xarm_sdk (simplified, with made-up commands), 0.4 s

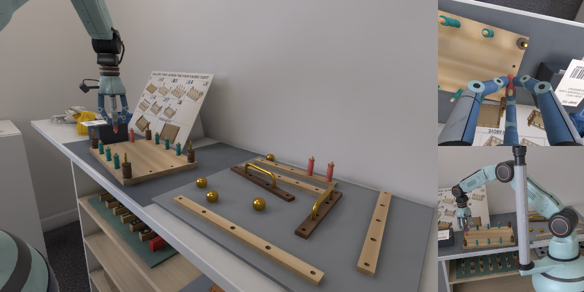R 383 474 103, 0 -1 -100, 36 93 -1, 10, tips 0 -13 146, 10 6 147, -11 7 146. Base. Camera 33 -362 284, 69 66 -30, 70 -71 3
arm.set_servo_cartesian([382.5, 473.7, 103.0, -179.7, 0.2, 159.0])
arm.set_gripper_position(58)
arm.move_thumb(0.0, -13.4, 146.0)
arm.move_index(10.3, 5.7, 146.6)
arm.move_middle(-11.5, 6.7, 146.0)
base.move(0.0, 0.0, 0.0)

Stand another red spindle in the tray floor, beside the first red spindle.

arm.set_servo_cartesian([378.4, 481.5, 68.5, -179.9, 0.0, 159.2])
arm.set_gripper_position(0)
arm.move_thumb(0.0, -6.4, 142.8)
arm.move_index(1.2, 1.3, 141.2)
arm.move_middle(-3.2, 1.4, 141.1)
base.move(-0.2, -0.2, 0.0)
